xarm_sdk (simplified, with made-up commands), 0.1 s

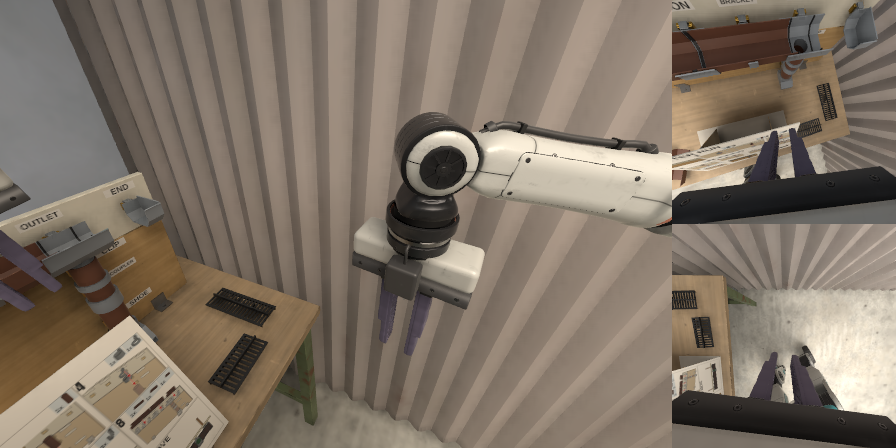R 380 -121 321, -1 -1 -100, -61 -79 1, 25. L 449 353 394, 23 1 -97, 80 -57 18, 20. Base. Camera 159 -10 658, 83 -9 -54, -11 -99 0
right.set_servo_cartesian([379.8, -121.0, 321.1, 179.5, 0.0, -37.9])
right.set_gripper_position(163)
left.set_servo_cartesian([448.6, 352.7, 393.7, 169.5, -8.1, 56.1])
left.set_gripper_position(134)
base.move(0.0, 0.0, 0.0)

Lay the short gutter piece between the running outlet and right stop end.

right.set_servo_cartesian([379.5, -121.2, 321.3, 179.8, -0.1, -37.8])
left.set_servo_cartesian([424.9, 324.1, 393.6, 171.4, -12.9, 35.2])
